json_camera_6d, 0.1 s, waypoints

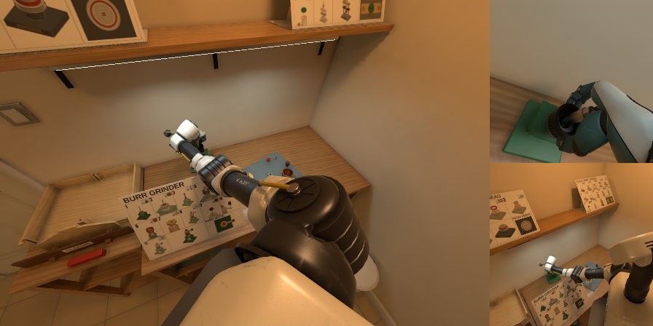R -262 -89 907, -1 66 75, -7 -75 65, 56, tips 15 13 125, 25 83 126, 7 85 125, -9 40 60, -21 40 55. Base. Head -55 49. Camera 772, 0 -66 -75
{"arm": {"position": [-0.262, -0.089, 0.907], "rotation": [-0.997, 0.050, -0.051, -0.072, -0.752, 0.655], "gripper": 0.056, "thumb": [0.015, 0.013, 0.125], "index": [0.025, 0.083, 0.126], "middle": [0.007, 0.085, 0.125], "ring": [-0.009, 0.040, 0.060], "little": [-0.021, 0.040, 0.055]}, "base": [0.000, 0.000, 0.000], "head": [-0.955, 0.847]}

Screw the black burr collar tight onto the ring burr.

{"arm": {"position": [-0.261, -0.089, 0.907], "rotation": [-0.950, 0.235, -0.205, -0.312, -0.715, 0.626], "gripper": 0.058, "thumb": [0.015, 0.011, 0.125], "index": [0.024, 0.084, 0.126], "middle": [0.007, 0.086, 0.125], "ring": [-0.009, 0.040, 0.060], "little": [-0.021, 0.040, 0.055]}, "base": [0.001, 0.000, 0.001], "head": [-0.947, 0.846]}
